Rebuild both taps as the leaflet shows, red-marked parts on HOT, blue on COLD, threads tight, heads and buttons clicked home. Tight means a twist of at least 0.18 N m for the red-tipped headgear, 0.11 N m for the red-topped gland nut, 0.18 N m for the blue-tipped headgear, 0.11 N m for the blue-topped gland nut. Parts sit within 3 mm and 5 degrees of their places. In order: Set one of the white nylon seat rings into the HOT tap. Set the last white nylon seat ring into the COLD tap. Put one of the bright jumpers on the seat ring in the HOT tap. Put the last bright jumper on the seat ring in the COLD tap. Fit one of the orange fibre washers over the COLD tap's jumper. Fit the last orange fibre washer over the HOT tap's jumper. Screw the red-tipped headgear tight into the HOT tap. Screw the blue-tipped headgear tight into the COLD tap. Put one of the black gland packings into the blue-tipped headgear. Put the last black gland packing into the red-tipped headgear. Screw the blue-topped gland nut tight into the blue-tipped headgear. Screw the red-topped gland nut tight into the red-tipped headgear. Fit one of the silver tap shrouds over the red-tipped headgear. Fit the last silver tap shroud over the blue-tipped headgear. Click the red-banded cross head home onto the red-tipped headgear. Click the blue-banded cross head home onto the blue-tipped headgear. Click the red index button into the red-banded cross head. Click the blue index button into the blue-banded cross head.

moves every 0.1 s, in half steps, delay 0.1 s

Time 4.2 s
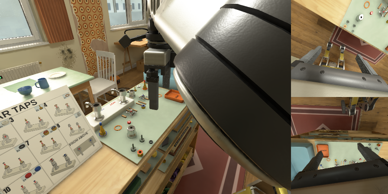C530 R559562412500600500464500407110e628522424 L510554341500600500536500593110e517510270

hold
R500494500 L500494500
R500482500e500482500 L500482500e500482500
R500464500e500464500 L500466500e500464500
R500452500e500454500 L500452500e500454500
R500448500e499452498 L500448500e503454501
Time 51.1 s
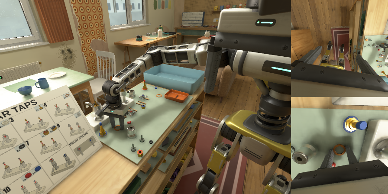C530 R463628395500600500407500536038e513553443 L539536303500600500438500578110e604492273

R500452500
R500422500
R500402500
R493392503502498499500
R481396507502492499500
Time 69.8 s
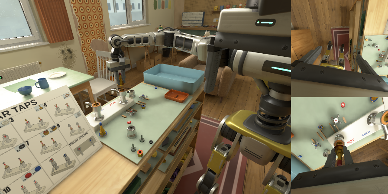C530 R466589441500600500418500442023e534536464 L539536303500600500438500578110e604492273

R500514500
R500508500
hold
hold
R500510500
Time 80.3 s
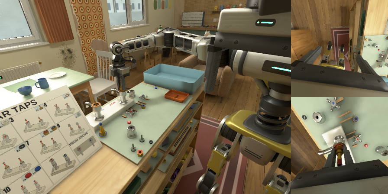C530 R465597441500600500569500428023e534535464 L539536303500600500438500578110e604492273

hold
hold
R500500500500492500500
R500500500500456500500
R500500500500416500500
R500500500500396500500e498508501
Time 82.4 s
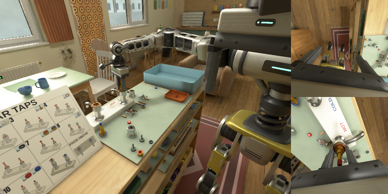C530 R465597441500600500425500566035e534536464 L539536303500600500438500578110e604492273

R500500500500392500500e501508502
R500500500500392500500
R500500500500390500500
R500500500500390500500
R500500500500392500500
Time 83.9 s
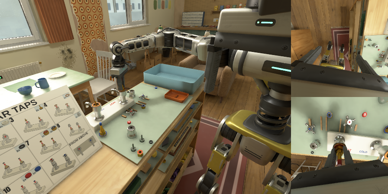C530 R466597441500600500472500404023e534536464 L539536303500600500438500578110e604492273

R500500500500508500500
R500500500500546500500
R500500500500586500500e501508502
R500500500500604500500
R500500500498608501500
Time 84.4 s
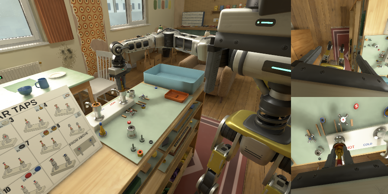C530 R466597441500600501428500431023e534537464 L539536303500600500438500578110e604492273

R500500500498610501500
R500500500500610500500
R500500500500608500500
R500500500500608500500
R500500500501610502500
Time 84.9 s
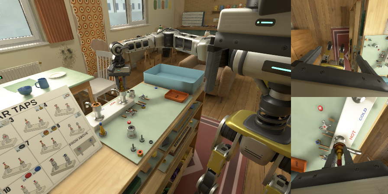C530 R465597441501600500403500523023e534536464 L539536303500600500438500578110e604492273

R500500500501610502500
R500500500501610502500e501504502
R500500500501610502500
R500500500501608502500
R500500500501608502500
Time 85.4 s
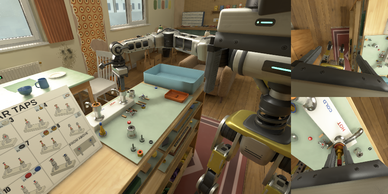C530 R465597441500600500468500595023e534536464 L539536303500600500438500578110e604492273

R500500500501610502500
R500500500501610502500
R500500500501608502500
R500500500503608501500e501506502
R500500500502610499500
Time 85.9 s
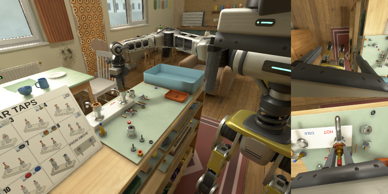C530 R465597441500600500563500578023e534536464 L539536303500600500438500578110e604492273

R500500500500610500500
R500500500500608500500
R500500500500608500500
R500500500500610500500
R500500500500610500500
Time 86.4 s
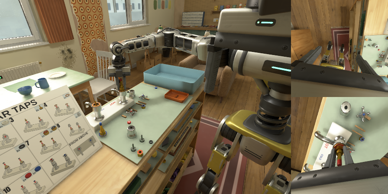C530 R466597441500600500599500488023e534536464 L539536303500600500438500578110e604492273

R500500500500610500500
R499500498500602500500
R499500498500564500500
R500500500500524500500
hold
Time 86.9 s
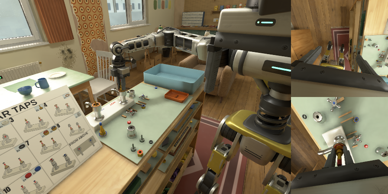C530 R466597441500600500569500428023e534535464 L539536303500600500438500578110e604492273

hold
R500500500500500500511
hold
hold
hold
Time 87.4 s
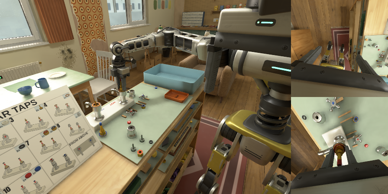C530 R466597441500600500569500427034e534535464 L539536303500600500438500578110e604492273

R500500500500492500500e498508501
R500500500500458500500
R500500500500420500500
R500500500502400499500
R500500500502398499500
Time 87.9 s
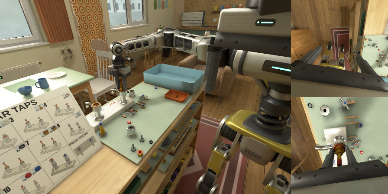C530 R465597441500600500595500469034e534536464 L539536303500600500438500578110e604492273

R500500500500398500500
R500500500500396500500
R500500500500396500500
R500500500500398500500e498508501
R500500500500398500500
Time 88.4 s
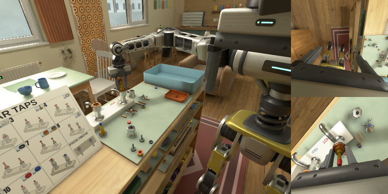C530 R466597441500600500581500559034e534536464 L539536302500600500438500578110e604492273

R500500500500396500500
R500500500500396500500
R500500500500398500500
R500500500500398500500
R500500500500396500500
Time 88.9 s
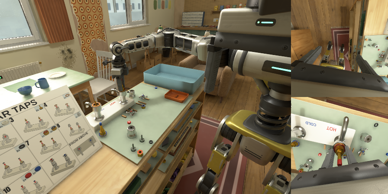C530 R466597441500600500499500600034e534536464 L539536303500600500438500578110e604492273

R500500500500396500500
R500500500500398500500
R500500500500398500500e498506501
R500500500500396500500
R500500500500396500500
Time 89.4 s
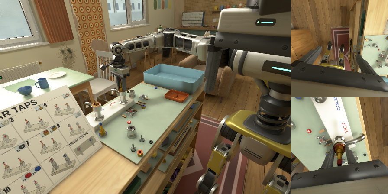C530 R466597441500600500424500565034e534536464 L539536303500600500438500578110e604492273

R500500500500398500500
R500500500500398500500
R500500500500404500500
R500500500500438500500
hold
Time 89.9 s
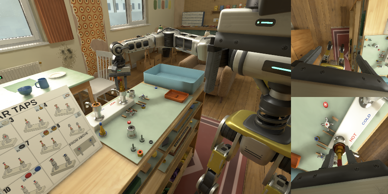C530 R466597441500600500402500478034e534536464 L539536303500600500438500578110e604492273

hold
R500500500500500500466
hold
hold
hold
R500500500500508500500
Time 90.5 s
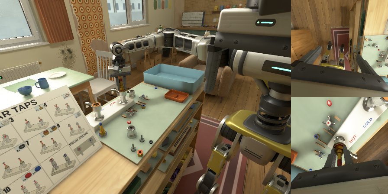C530 R466597441500600500403500476023e534536464 L539536303500600500438500578110e604492273

R500500500500544500500
R500500500500584500500
R500500500500604500500e501508502
R500500500500606500500
R500500500500606500500
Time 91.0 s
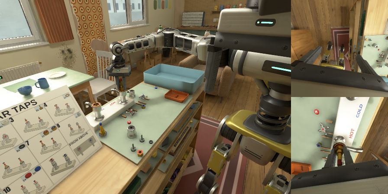C530 R465597441500600500407500536023e534537464 L539537302500600500438500578110e604492273

R500500500500608500500
R500500500500608500500
R500500500500606500500
R500500500500606500500
R500500500500608500500
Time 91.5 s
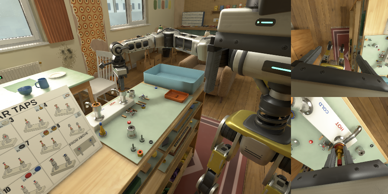C530 R465597441500600500478500598023e534536464 L539536303500600500438500578110e604492273

R500500500500608500500
R500500500500606500500
R500500500500606500500e501506502
R500500500500608500500
R500500500500608500500
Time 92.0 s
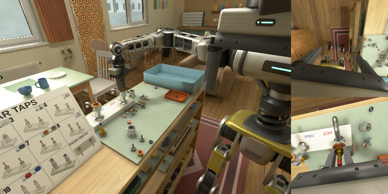C530 R465597441500600500570500572023e534536464 L539536303500600500438500578110e604492273

R500500500500606500500
R500500500500606500500
R500500500500604500500
R499500498500592500500
R499500498500574500500
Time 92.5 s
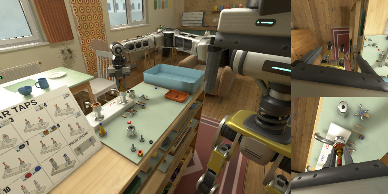C530 R466597441500600500599500484023e534535464 L539536303500600500438500578110e604492273

R499500498500554500500
R500500500500538500500
R500500500500526500500
R500500500500520500500
R500500500500514500500
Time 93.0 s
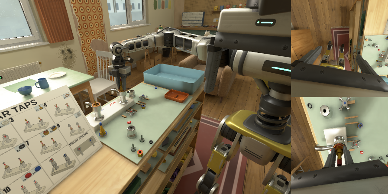C530 R466597441500600500586500449024e534535464 L539536303500600500438500578110e604492273

hold
hold
R500500500500506500511
hold
hold
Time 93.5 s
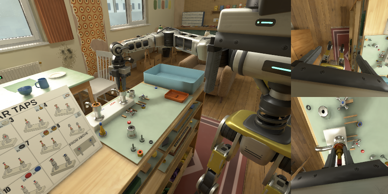C530 R465597441500600500584500446026e534535464 L539536303500600500438500578110e604492273

hold
hold
hold
R499478496500496500500e498510501
R498460488502488499503e495512498
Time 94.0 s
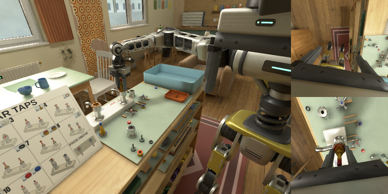C530 R466597441500600500583500445035e534536464 L539536303500600500438500578110e604492273

R489462459506460498500
R480478431511432496500
R472498416514416497500
R473512412514412497500
R473518412513410499500
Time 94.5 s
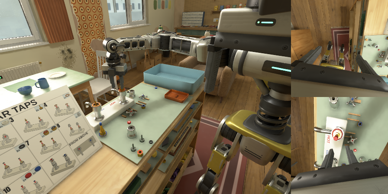C530 R462591429500600507599501486038e525540458 L539536302500600500438500578110e604492273

R470518411514410503500
R467518410513410506500
R467520408511412506500
R467520408510412509500
R467522410509412512500
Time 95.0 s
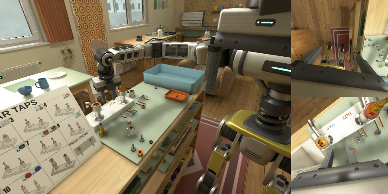C530 R453596402486598515572500570038e512547442 L539536303500600500438500578110e604492273

R471528415506418510500
R476534426504430509500
R484534453500456506500
R493528481500480504500
R499518496
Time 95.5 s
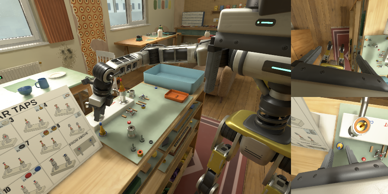C530 R447604384472596506521500598038e508551436 L539536302500600500438500578110e604492273

R500510500
hold
hold
hold
R501522502
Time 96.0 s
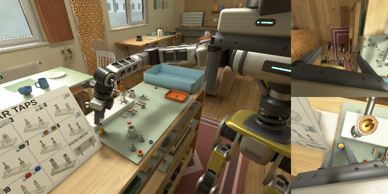C530 R447606383471596506519500598038e509552436 L539536303500600500438500578110e604492273

R501548502500502500500e499504498
R501562502
R498562501
R500556500
R500542500
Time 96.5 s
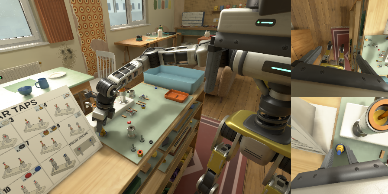C530 R447619384471596506520500598038e508554435 L539536303500600500438500578110e604493273

R500526500
R500514500
hold
hold
R500500500500500500462
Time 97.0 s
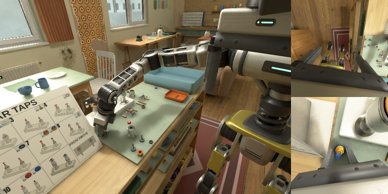C530 R447624384471596506520500598038e508556434 L539536303500600500438500578110e604492273

hold
hold
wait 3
R500480500
R500458500
R500430500
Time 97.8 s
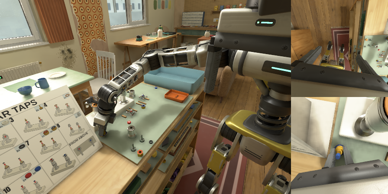C530 R447622384471596506520500598023e508555435 L539536303500600500438500578110e604493273

R501412502
R497404510500494500500
R491406521500490500500
R485412538499482498500
R480420553500476500500
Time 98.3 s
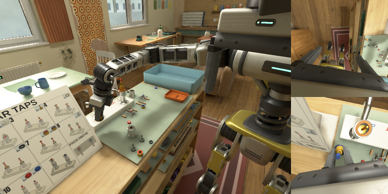C530 R446598387471596504515500599023e510548439 L539536303500600500438500578110e604493273

R476436565500470500500
R473450568500468500500
R476472561500472500500
R484494547500478500500
R490510525501488502500
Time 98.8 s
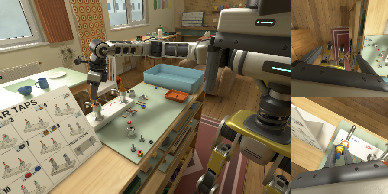C530 R440585402471596497491501600023e513544445 L539536303500600500438500578110e604493273

R497514508
R500510500502500499500
hold
hold
hold
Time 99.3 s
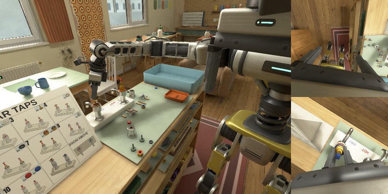C530 R438588405471596496486500599023e514544446 L539536303500600500438500578110e604492273

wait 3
R499510498
R499520498
R499520498
R500514500
hold
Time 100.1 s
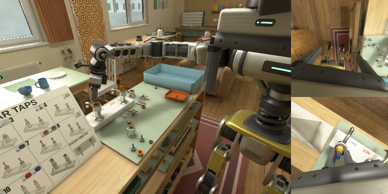C530 R438591405471596496486500599023e514545446 L539536303500600500438500578110e604492273

hold
R500500500
hold
R500502500
R500510500
R500518500
R500518500
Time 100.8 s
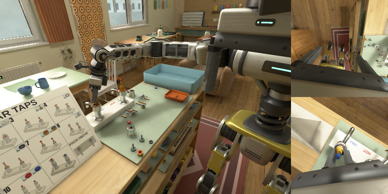C530 R438593405471596496486500599023e514545446 L539536303500600500438500578110e604492273

R500514500500500500511
hold
R500502500
hold
R501500502499500498500
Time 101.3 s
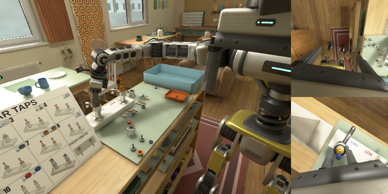C530 R438596405471596496486500599034e515546446 L539536302500600500438500578110e604492273

R500498500500500489500
R500498500503500480500
R500500500504500473500
R502500499504500471500
R502502499504500473500
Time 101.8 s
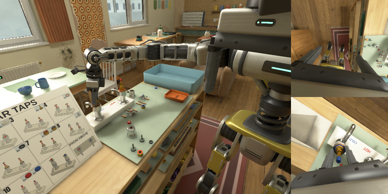C530 R438596405490599498486500599034e509547437 L539536303500600500438500578110e604492273

R502504499505500479500
R502504499502500489500
R500500500500500496500
hold
R500500500500500500466
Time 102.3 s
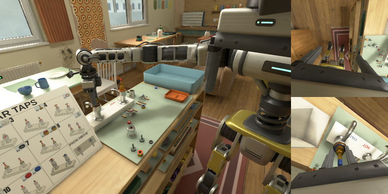C530 R439596405500600500486500599034e505547431 L539536303500600500438500578110e604492273

hold
hold
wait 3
R499504498500506500500
R499504498500544500500
R499504498500586500500
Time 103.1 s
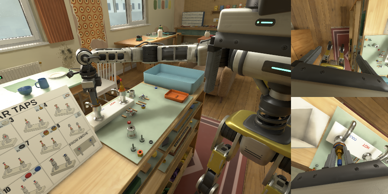C530 R439596405500600500487500599023e505547431 L539536303500600500438500578110e604492273

R501504497500608500500
R501502497500612500500e501498502
R501502497500612500500
R499502498500612500500
R499502498500612500500
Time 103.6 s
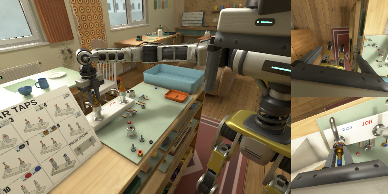C530 R439596405500600500577500563023e506547431 L539536303500600500438500578110e604492273

R499502498500612500500
R499502498500612500500
R499502498500612500500
R499502498500612500500
R499502498500606500500
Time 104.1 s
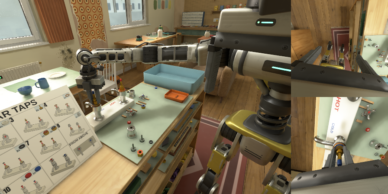C530 R439596405500600500594500467023e506548431 L539536303500600500438500578110e604492273

R499502498500568500500
hold
hold
hold
R499502498500500500512
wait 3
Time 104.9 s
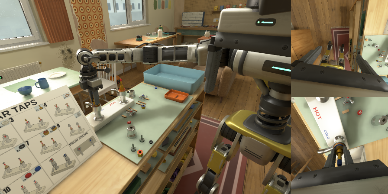C530 R439596405500600500574500432023e506549431 L539536303500600500438500578110e604492273

hold
hold
R500498500500480500500
R500498500500442500500
R500500500500416500500
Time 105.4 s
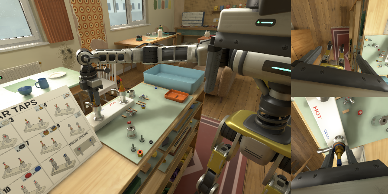C530 R439596405500600500581500441035e506548431 L539536303500600500438500578110e604492273

R500502500500406500500
R500500500500406500500
R500500500500406500500
R500500500500406500500
R500500500501406502500
